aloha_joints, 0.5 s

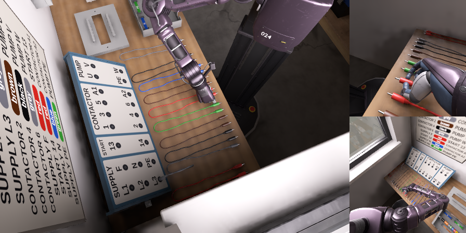R joints 38 65 -79 124 73 -42 18, 276 -114 23, -49 20 -85, 68 70 -22, 2, tips 15 28 91, 16 48 93, 5 38 52, -8 36 47, -18 35 42. Torso joints 743. Base. Camera 760 -109 958, -32 -11 -94, -43 90 4
[0.669, 1.140, -1.380, 2.163, 1.272, -0.728, 0.310, 0.03, 0.015, 0.028, 0.091, 0.016, 0.048, 0.093, 0.005, 0.038, 0.052, -0.008, 0.036, 0.047, -0.018, 0.035, 0.042, 0.743, 0.000, 0.000, 0.000]

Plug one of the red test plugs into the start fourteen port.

[0.848, 1.164, -1.312, 2.344, 1.104, -0.949, 0.210, 0.01, 0.017, 0.044, 0.082, 0.019, 0.034, 0.083, 0.005, 0.038, 0.052, -0.008, 0.035, 0.047, -0.018, 0.034, 0.043, 0.743, 0.000, 0.000, 0.000]
